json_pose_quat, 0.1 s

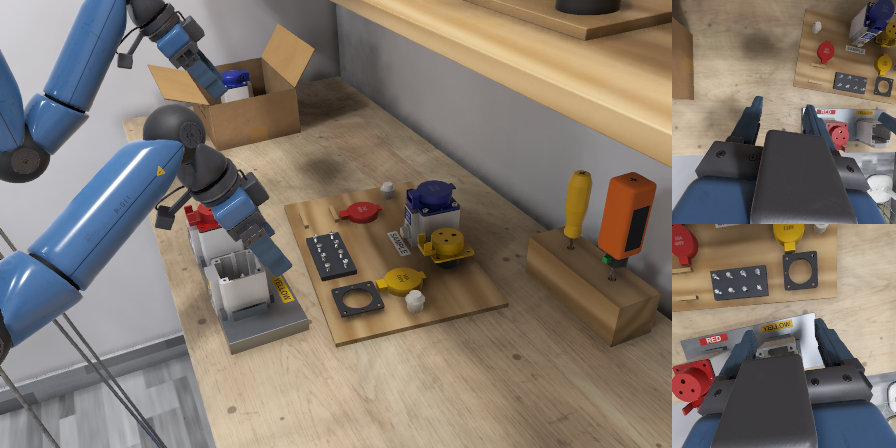R 420 -65 118, 44 -2 -90, -4 -100 0, 83. L 440 279 258, 52 -7 -85, -14 -99 0, 58. Base. Camera 264 -786 614, 28 79 -54, 92 -38 -7
{"right": {"position": [0.420, -0.065, 0.118], "rotation": [0.004, 0.974, -0.018, 0.224], "gripper": 0.083}, "left": {"position": [0.440, 0.279, 0.258], "rotation": [0.019, 0.959, -0.066, 0.274], "gripper": 0.058}, "base": [0.000, 0.000, 0.000]}

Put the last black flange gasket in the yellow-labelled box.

{"right": {"position": [0.473, -0.088, 0.108], "rotation": [0.007, 0.979, -0.040, 0.201]}, "left": {"position": [0.441, 0.279, 0.258]}}
